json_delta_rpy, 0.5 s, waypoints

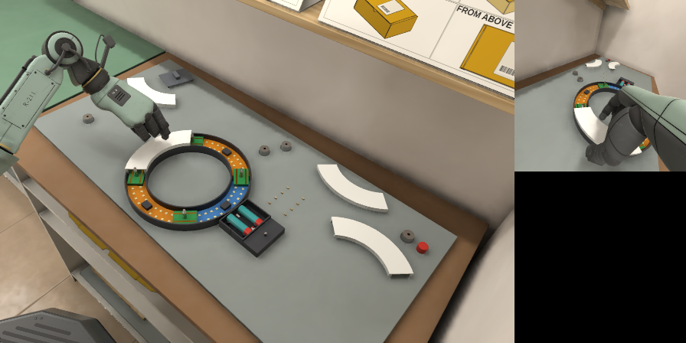R 530 -264 846, 31 -11 -94, -35 -94 0, 37, tips 19 17 149, 20 95 150, 8 52 89, -13 48 79. Base. Camera -176 -660 1510, 68 12 -72, 22 -97 5

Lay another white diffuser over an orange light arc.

{"arm": {"position": {"x": 81.2, "y": 41.5, "z": 1.4}, "rotation": {"roll": 2.3, "pitch": 7.1, "yaw": 34.8}, "thumb": {"thumb_x": 0.1, "thumb_y": -0.1, "thumb_z": 0.0}, "index": {"index_x": 0.2, "index_y": 0.3, "index_z": -0.2}, "middle": {"middle_x": 0.0, "middle_y": 0.0, "middle_z": -0.2}, "ring": {"ring_x": 0.0, "ring_y": 0.0, "ring_z": -0.1}}, "base": {"forward": 0.2, "left": 0.0, "turn_left": 0.0}}
